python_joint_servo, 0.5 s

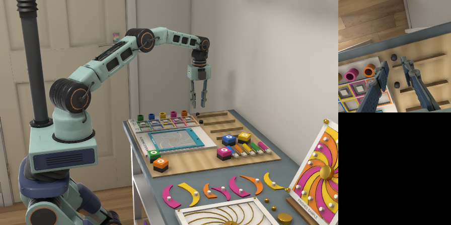R joints -33 62 -7 45 6 74 -62, 617 340 73, 0 0 -100, 100 0 0, 32. Torso joints 305. Base. Camera -2 -1375 747, 25 90 -37, 96 -27 0
arm.servo_j([-0.570, 1.082, -0.119, 0.778, 0.105, 1.288, -1.081])
arm.gripper.move(0.032)
torso.move(0.305)
base.move(0.000, 0.000, 0.000)

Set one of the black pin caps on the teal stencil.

arm.servo_j([-0.571, 1.096, -0.115, 0.786, 0.108, 1.265, -1.081])
